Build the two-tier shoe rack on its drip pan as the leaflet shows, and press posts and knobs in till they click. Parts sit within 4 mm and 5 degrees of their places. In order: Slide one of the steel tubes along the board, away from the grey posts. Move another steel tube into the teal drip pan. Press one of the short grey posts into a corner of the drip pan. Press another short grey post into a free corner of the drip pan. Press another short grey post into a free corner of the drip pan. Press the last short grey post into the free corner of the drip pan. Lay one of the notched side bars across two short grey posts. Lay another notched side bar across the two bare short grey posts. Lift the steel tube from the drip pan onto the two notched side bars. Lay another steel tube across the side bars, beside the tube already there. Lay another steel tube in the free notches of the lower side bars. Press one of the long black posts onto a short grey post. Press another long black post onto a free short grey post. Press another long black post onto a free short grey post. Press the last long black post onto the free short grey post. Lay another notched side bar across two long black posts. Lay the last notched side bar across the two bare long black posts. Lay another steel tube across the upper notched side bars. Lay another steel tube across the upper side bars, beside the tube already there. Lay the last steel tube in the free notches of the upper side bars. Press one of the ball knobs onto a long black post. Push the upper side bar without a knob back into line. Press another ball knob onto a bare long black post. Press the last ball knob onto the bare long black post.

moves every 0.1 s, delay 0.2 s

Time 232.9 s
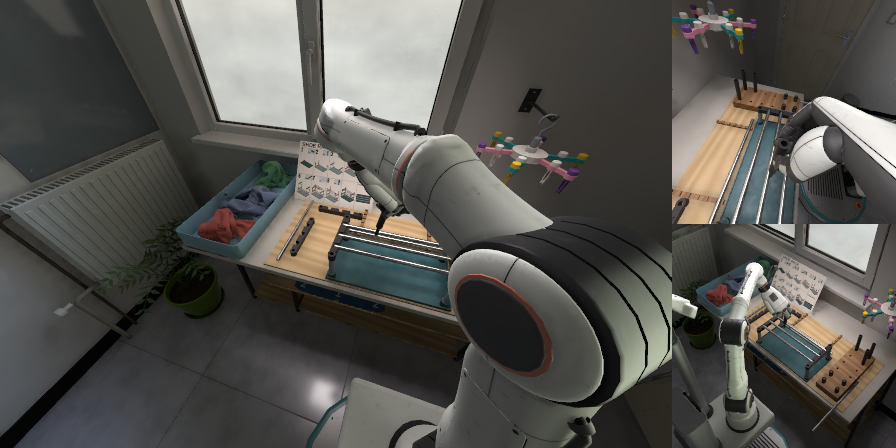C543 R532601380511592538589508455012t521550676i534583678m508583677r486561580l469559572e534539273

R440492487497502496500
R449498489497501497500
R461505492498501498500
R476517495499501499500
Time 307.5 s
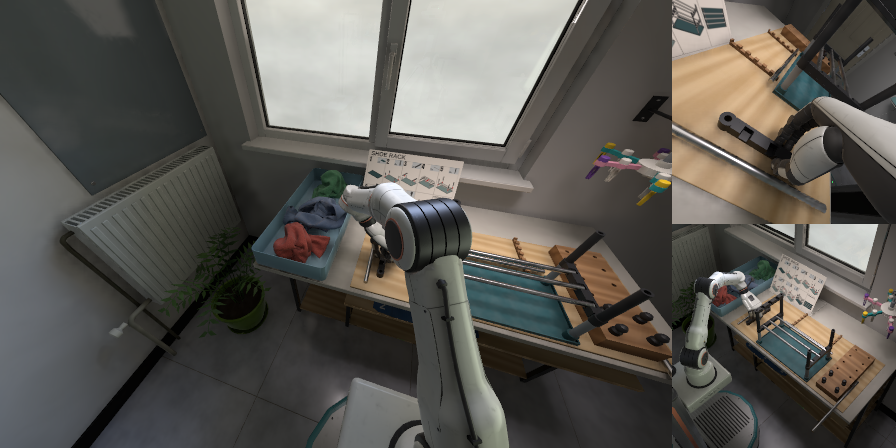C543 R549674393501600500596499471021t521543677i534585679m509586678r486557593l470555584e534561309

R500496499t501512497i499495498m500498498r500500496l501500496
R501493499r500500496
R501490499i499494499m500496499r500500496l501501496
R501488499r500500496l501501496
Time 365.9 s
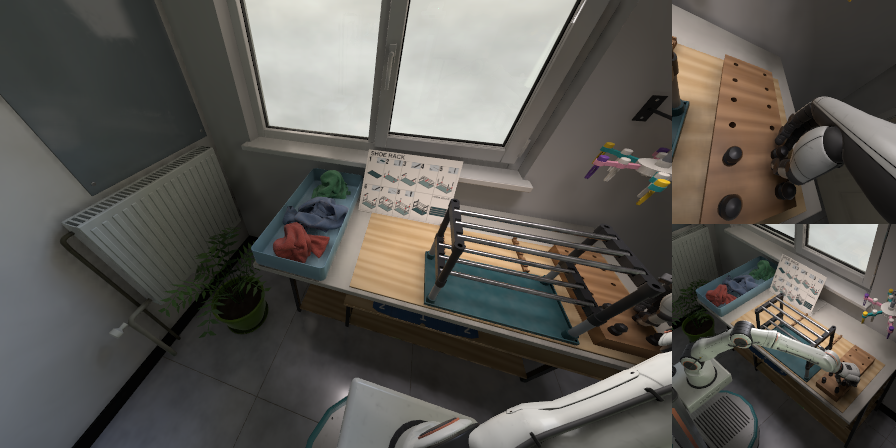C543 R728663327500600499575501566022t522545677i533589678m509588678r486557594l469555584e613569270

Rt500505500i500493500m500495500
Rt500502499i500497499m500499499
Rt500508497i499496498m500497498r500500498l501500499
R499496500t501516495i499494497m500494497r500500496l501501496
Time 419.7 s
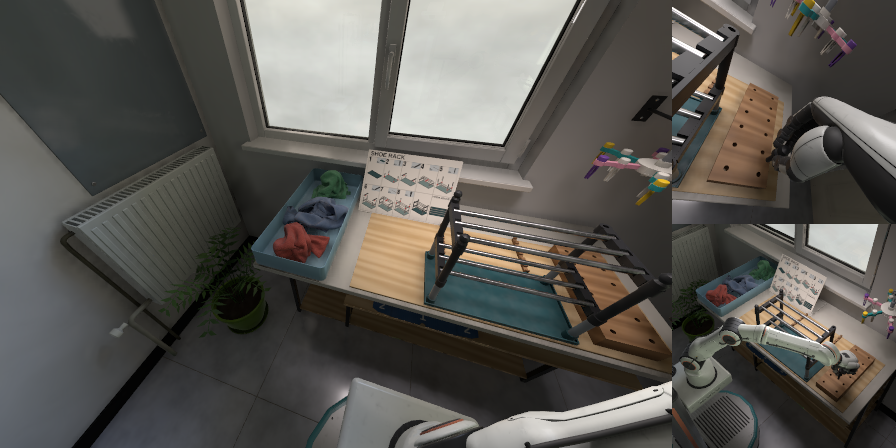C543 R718625320500600499556500583012t522549676i534582678m508584678r486557584l470557576e604557263

R474456541501511499500r499501497
R473455542501511499500
R473455542501511499500r499502499l500501499
R474456541501511499500
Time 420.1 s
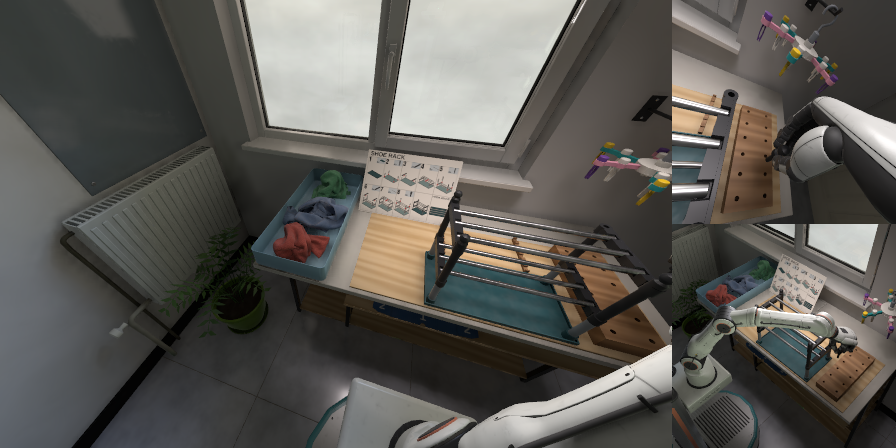C543 R708606338502600501569498572012t522550676i534582678m509584678r486558580l469558573e593550268

R474457541501511499500
R475459539501511499500r500502499
R477463536500510499500
R481476528500507500500
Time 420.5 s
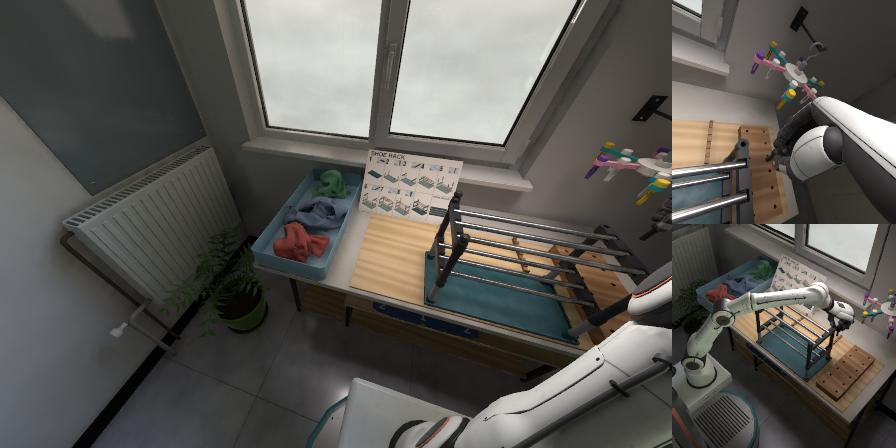C543 R698587356504600502581496559012t522550676i534582678m509584678r486560580l469559572e588549274

R486492520500505500500
R492510511501503500500
R496522505
R498522501
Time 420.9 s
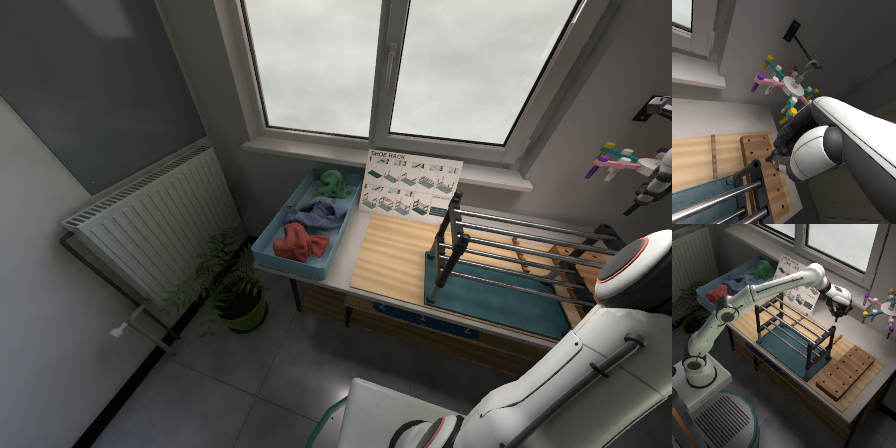C543 R692583365505600501586495551012t522550676i534582678m509584678r486561580l469559572e587550280

R499515499500500500500t501514496i499492498
R499507499t500512496i499493498m500492497
R499502499t500511497i499494498m500493497
hold
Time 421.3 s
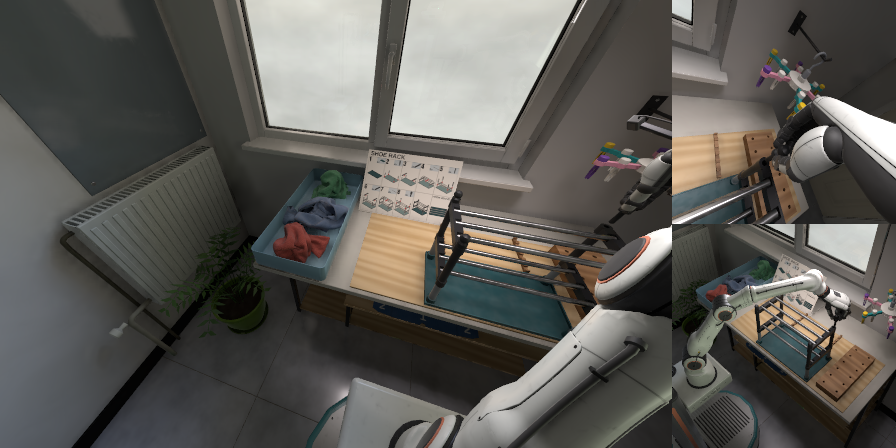C543 R691590366505600501586495551012t522549676i534582678m509584678r486561580l469559572e585549279

hold
hold
hold
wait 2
R499499498
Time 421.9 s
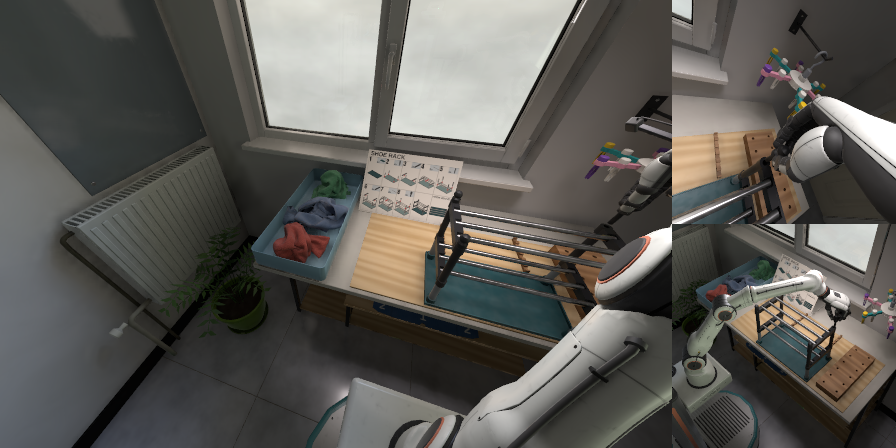C543 R691591366505600501586495551012t521549676i534582678m509584678r486561580l469559572e585549278

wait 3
R498500499499501500500
R497502499498501500500
R497504500497500501500
R498505499
R498505499
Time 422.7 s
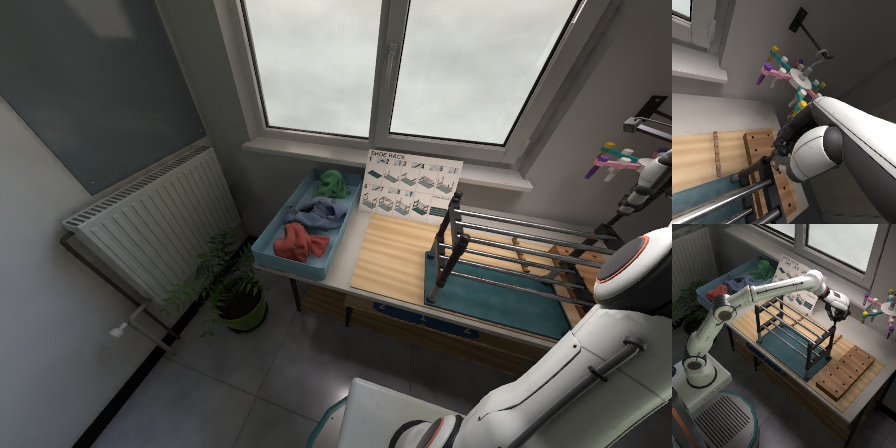C543 R691591366505600499586496550012t521549676i534582678m509584678r486561580l469559572e585549279

R498503499
R499501499
R499501499
hold
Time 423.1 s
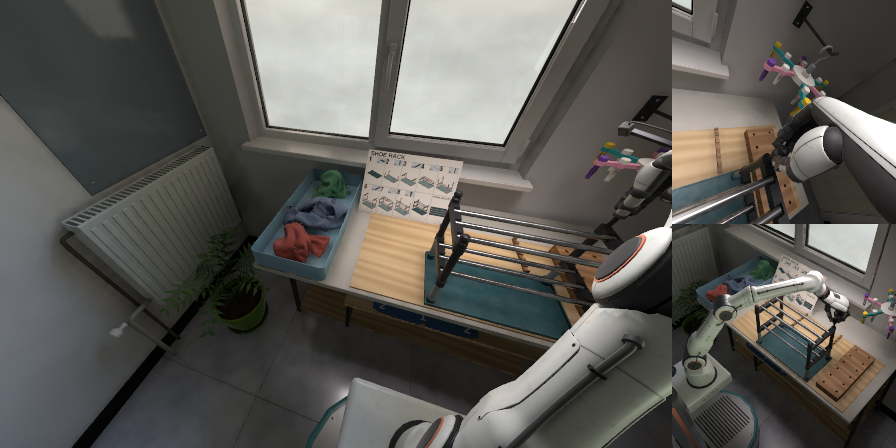C543 R691594366504600498586498551012t521549676i534582678m509584678r486561580l469559572e585549279

hold
hold
R499503500
R500507500
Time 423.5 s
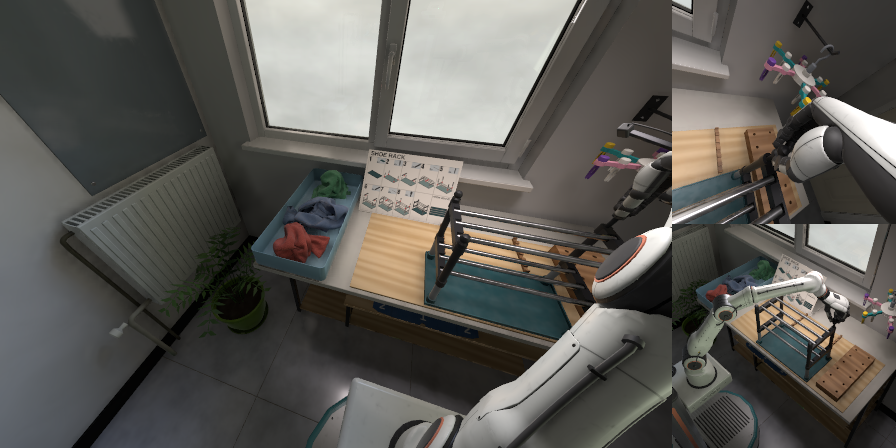C543 R691594365504600498586498551012t521549676i534582678m509584678r486561580l469559572e585549279

R500508500
R500508499
R499508499
R499507499
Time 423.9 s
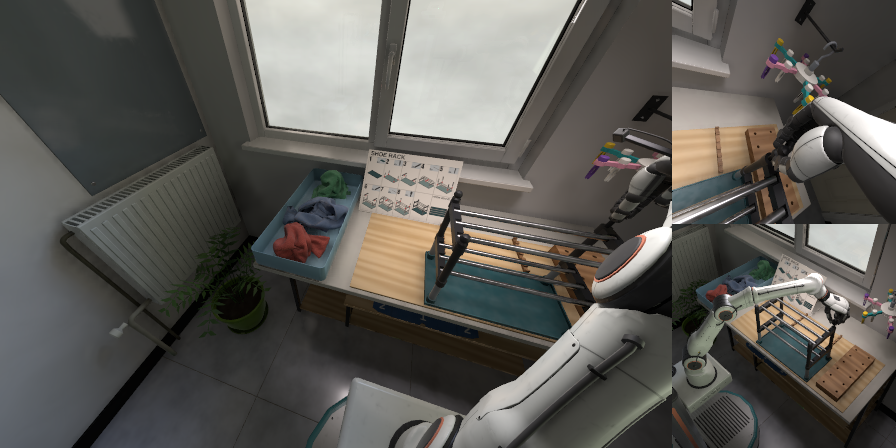C543 R691598366504600498586498551012t521549676i534582678m509584678r486561580l469559572e585549279

R499503499
hold
hold
R499499499
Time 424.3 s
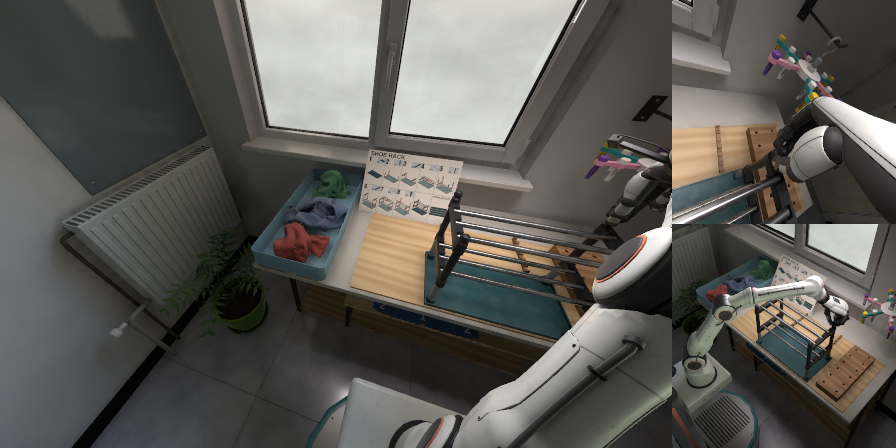C543 R691600366504600498586498551012t521549676i534582678m509584678r486561580l469559572e585549279

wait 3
R498504499t502517495i498491497m500491496
R498509498t502520494i497490497m500489496
R498512498i497490496
R499511499m499489495
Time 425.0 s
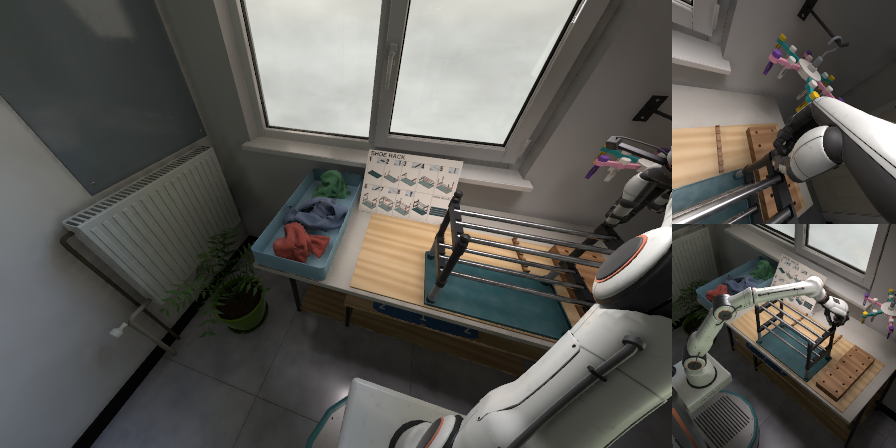C543 R691603366504600498586498551012t522549676i534582678m509584678r486561580l469559572e584549279

R499514499t502521493i498489496m499488495
R499518499t503524492i498488496m499487495
R499518499t503528490i498487496m499487495
Rt503529489i498487495m499486494
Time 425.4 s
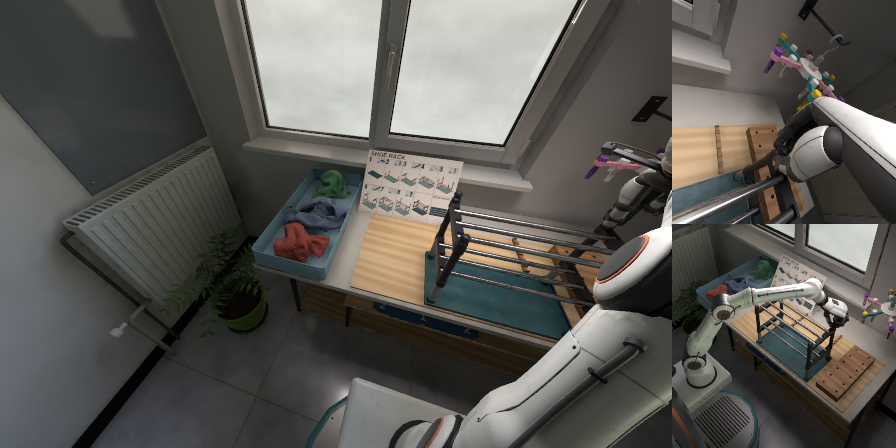C543 R691603366505600499586496551011t521550676i533581677m509584678r486561580l469559572e584548279

R499513499
R500507499i497487495
R500502499
R500499499499500501500
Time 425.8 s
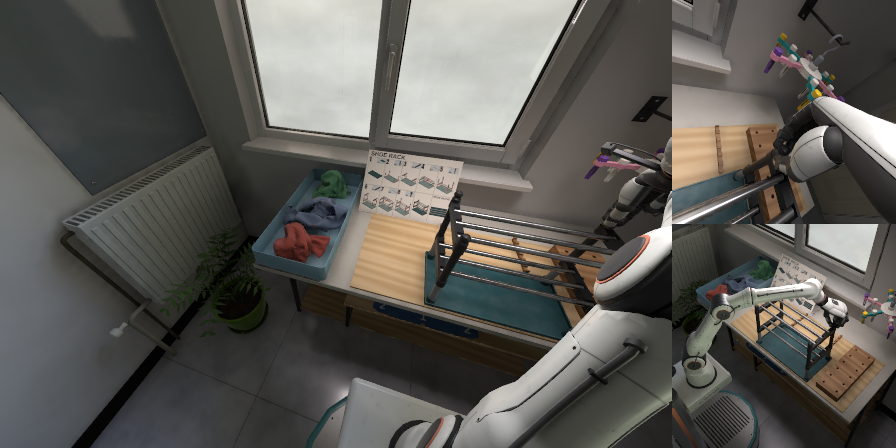C543 R691603366505600499586496551010t521551676i534581677m508584678r486561580l469559572e584548278

R499498499
hold
Rt502521493i498490497m500489495
Rt502519494i498491497m500490496
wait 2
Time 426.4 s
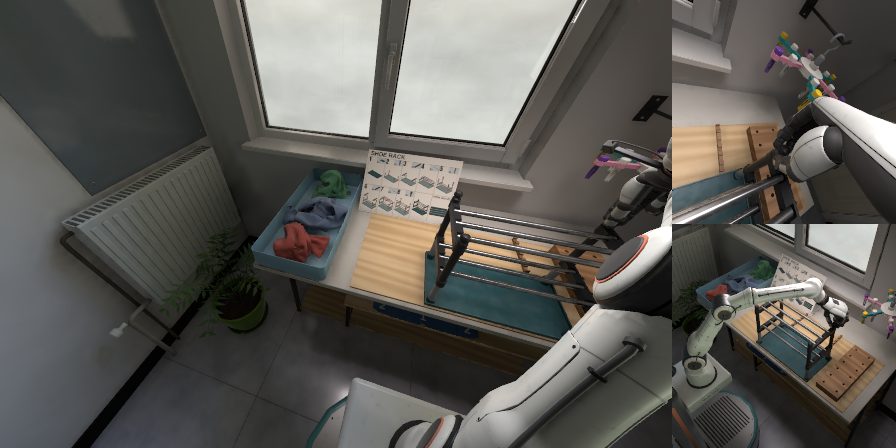C543 R691603366504600498586497551011t521550676i534581678m508584678r486561580l469559572e584549278

R499498499
R499497499
hold
hold
hold
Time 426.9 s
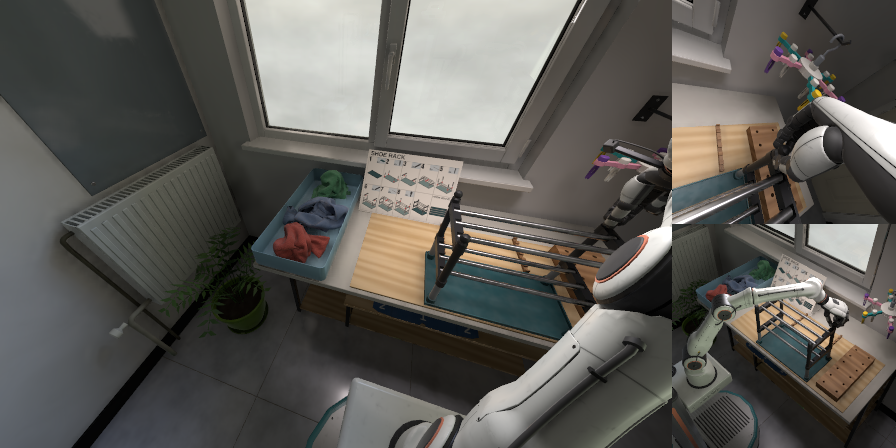C543 R691603366504600498586498551011t521550676i534581678m508584678r486561580l469559572e584549279

R499497499
R499496499
hold
R499498499
hold
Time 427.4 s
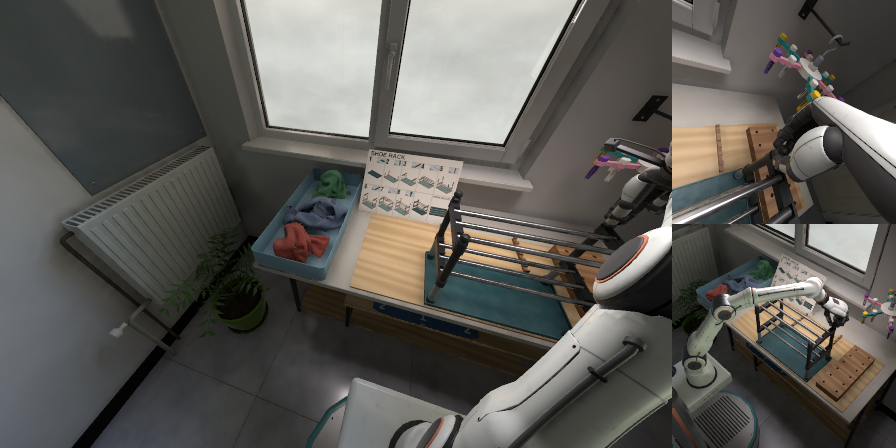C543 R691602366504600498586498551011t521551676i534582678m508584678r486561580l469559572e584549279

hold
hold
R499497499
R499495499
R499495499
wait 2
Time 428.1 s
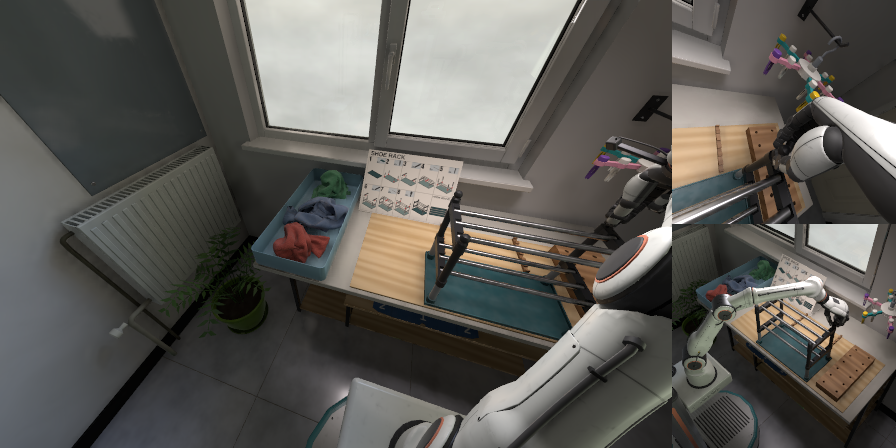C543 R691601366504600498586497551011t521551676i534582678m508584678r486561580l469559572e584549279

hold
hold
R498505499500500498500t502524491i497488495m500487494
R497511499501500497500t502526491
R497513499501500497500
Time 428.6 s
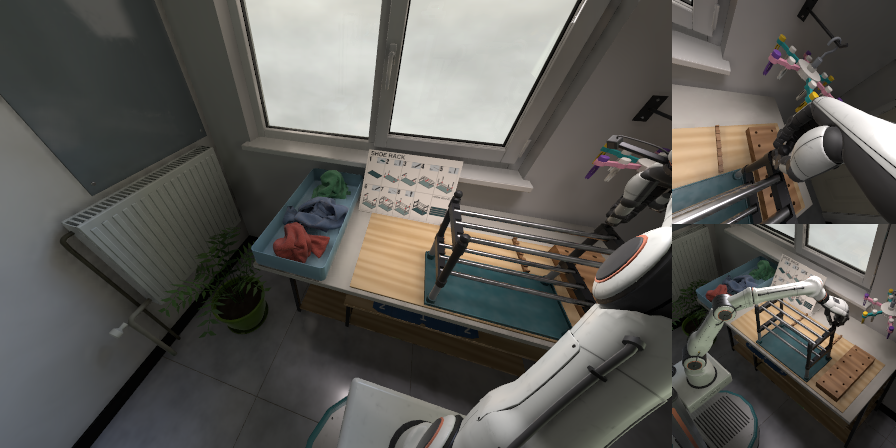C543 R691601366505600498586497551011t521551676i534581678m508584678r486561580l469559572e584548278

R498512499m500486494
R499517499t503529489i497485495m500484493
R499521499t504533486i497483494m499483492
R499522499t504536484i496482493m499481491
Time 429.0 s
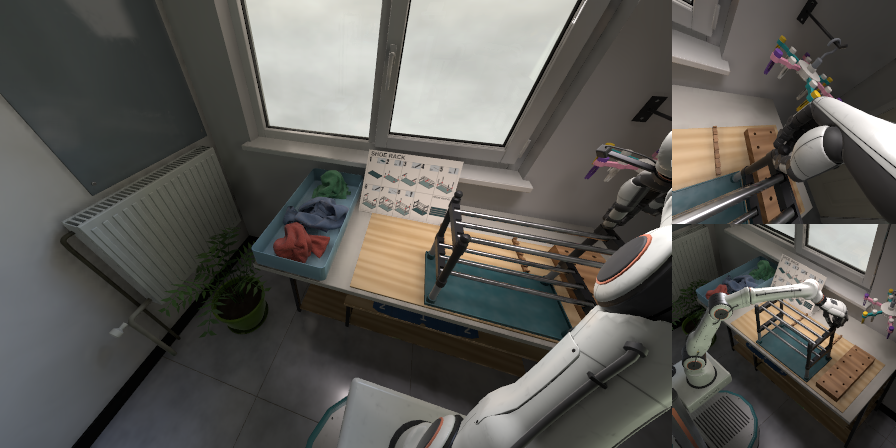C543 R691603366509600500586492551010t521551676i534582678m509584678r486561580l469559572e582547277

R499521500
R500515500
R500509500
R500504499
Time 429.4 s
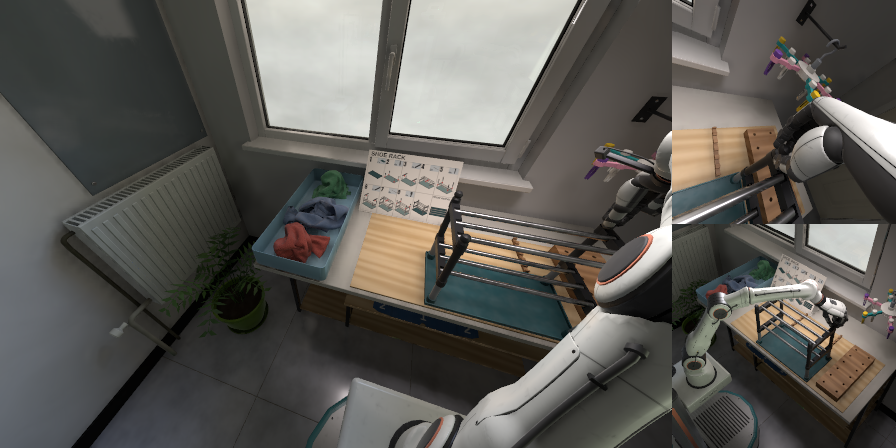C543 R691603366509600500586492551009t521552675i533582678m508584678r486561580l469559572e582546277

R500500499
R500499499
hold
hold
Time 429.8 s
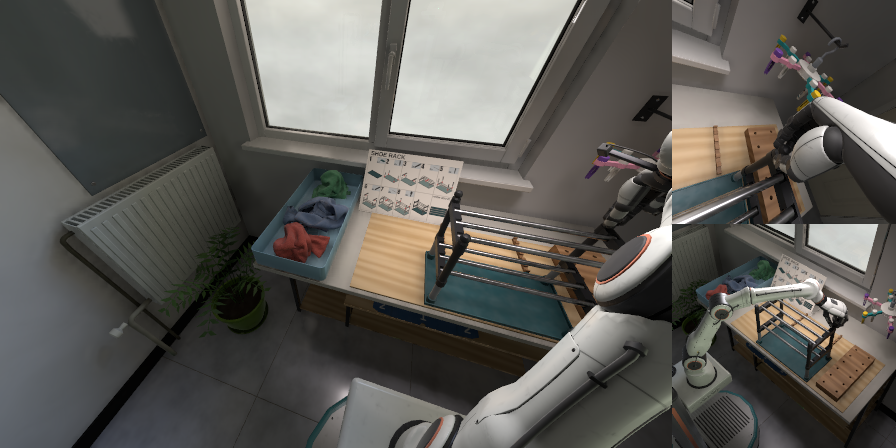C543 R691603366508600499586494551010t521552675i533582678m508584678r486561580l469559572e582547277

R499498499
hold
Rt504530488i497485494m500484492r500501499l500500499
R499498499t503525491i498487495m500486493
hold
R499498499l501500500
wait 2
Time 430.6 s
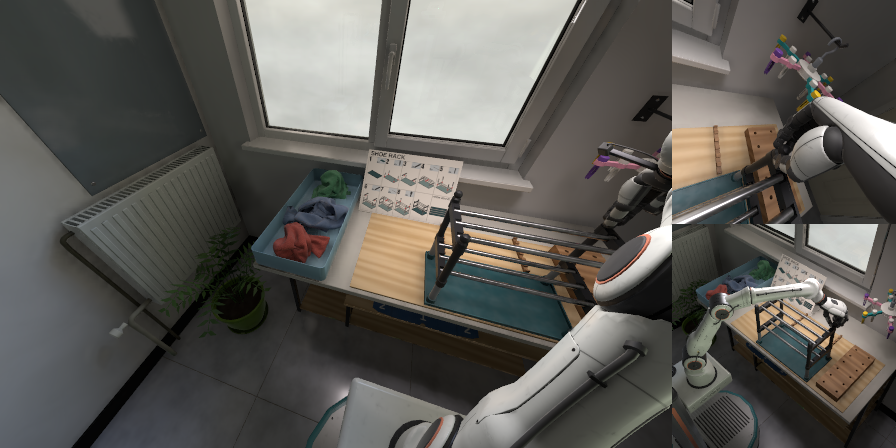C543 R691603366508600499586494551010t521551676i534581678m508584678r486562579l469560571e582547277

R499497499
R499496499
hold
hold
hold
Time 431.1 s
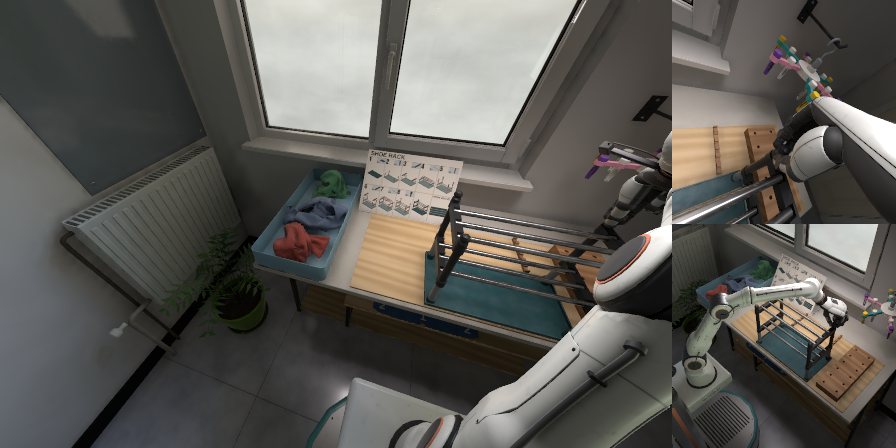C543 R691602366508600499586494551010t521551676i534581678m508584678r486562579l469560571e582547277

R499492499
R499485499
R499481499t504528489i497487495m500485493l500500501
R499483499t503526491m500486494
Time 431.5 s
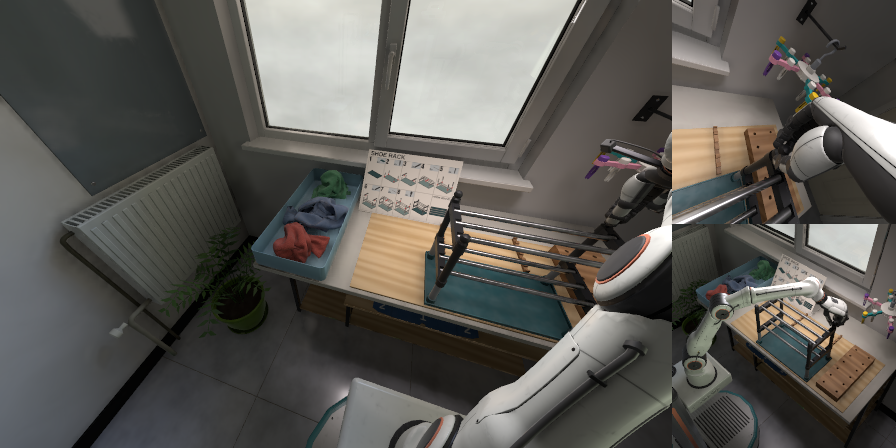C543 R691599366508600499586494551010t521551676i534581678m508584678r486562579l469560571e582547277

R499484499
R499486499l501500500
R499491499
hold
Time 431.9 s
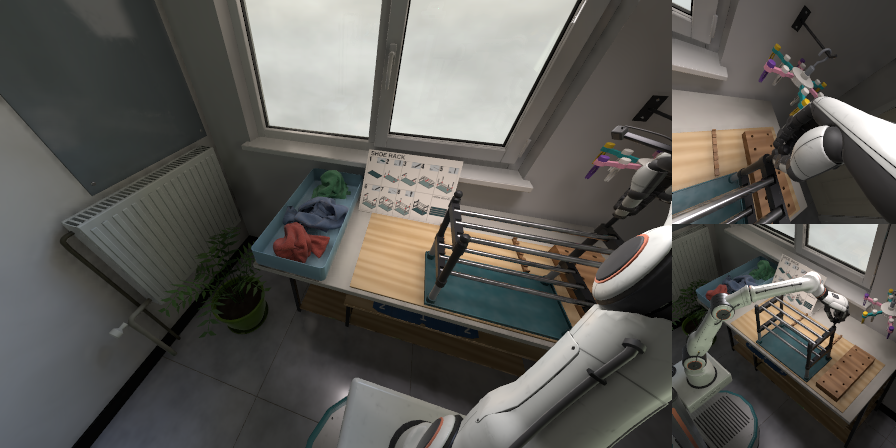C543 R691592366508600499586494551010t521551676i534582678m509585679r486562579l468560572e583548278

hold
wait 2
R499500499
R498502499500500499500
R498504499
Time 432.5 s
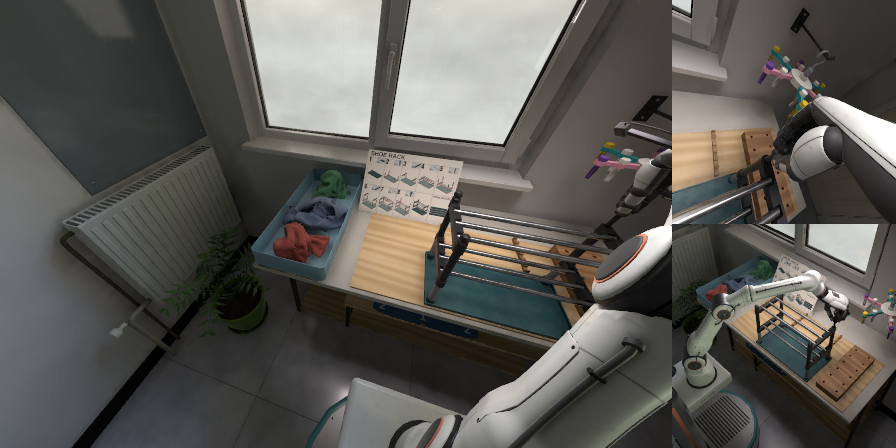C543 R691592366508600499586494551010t521552676i534582678m509585679r486562579l469560572e583548278

R498504498
R499503498
hold
R499499499
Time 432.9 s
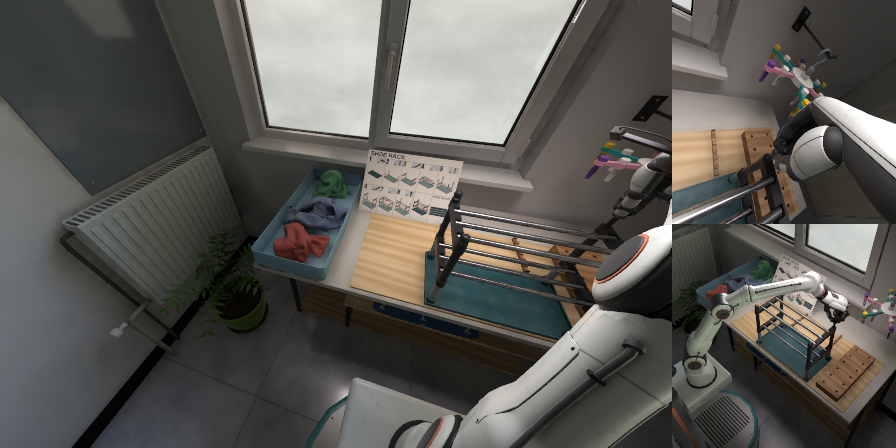C543 R690594366508600499586494551010t521552676i534582678m509585679r486562579l469560572e582547278

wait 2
R499503499
R499507499
R499509499
R499508499
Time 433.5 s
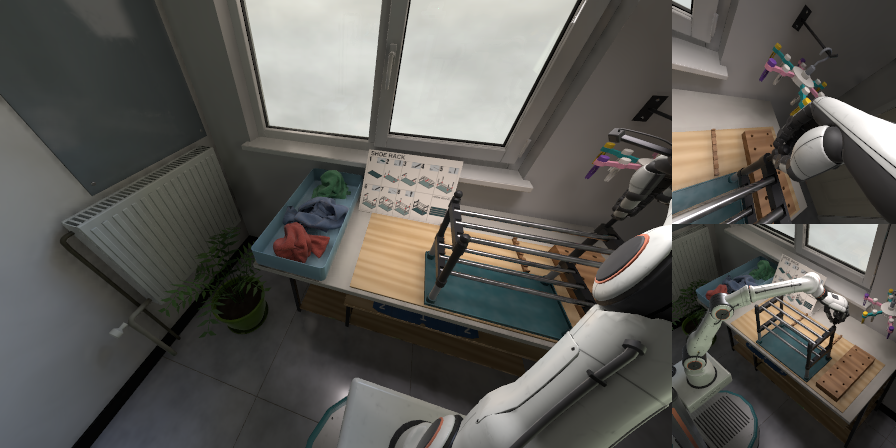C543 R690596366508600499586494551010t521552676i534582678m509585679r486562579l469560572e582547278

R499507499
R499507499
hold
R499500499
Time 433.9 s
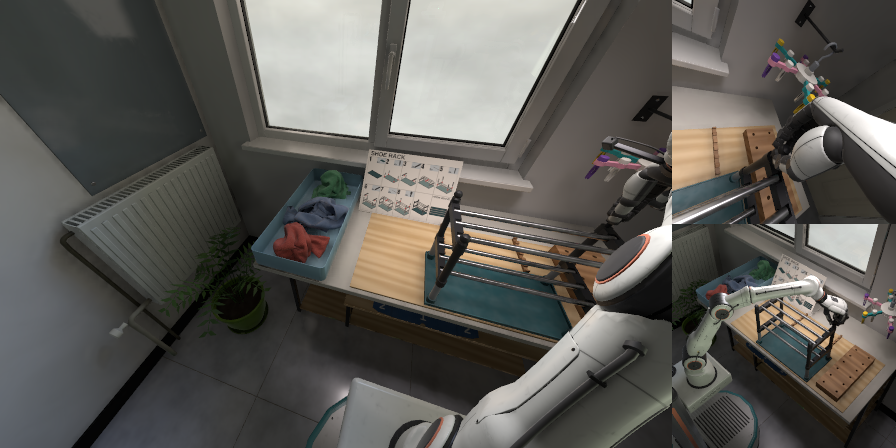C543 R690600366508600499586494551010t521552676i534582678m509585679r486562579l469560572e582547277

hold
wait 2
R499505499t504531487i497485495m499483492
R499511499t505532486i496485494
R499514499i496484494
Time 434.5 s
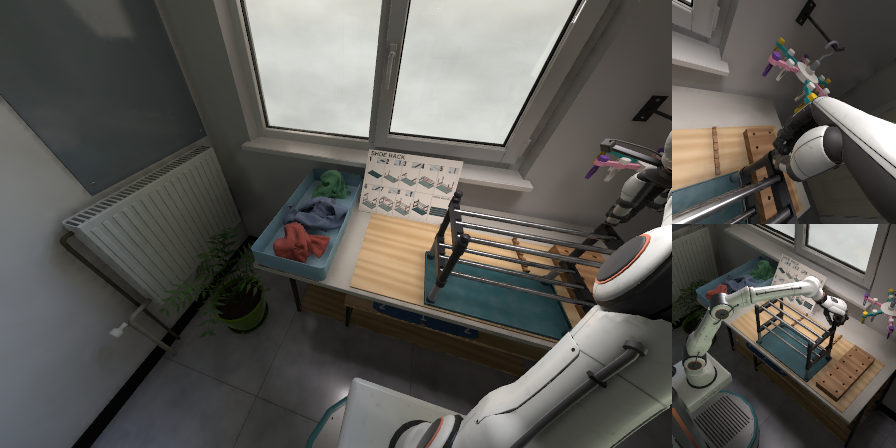C543 R691601366508600499586493551010t521552676i534582678m509585679r486562579l469560572e582547277

R499513499t505534485i496483493m500482491
R499519499499500500500t505539483i496481492m500480490
R499524499t505542481i496478491m499478489
R499525499t505544479i495477491m499476488
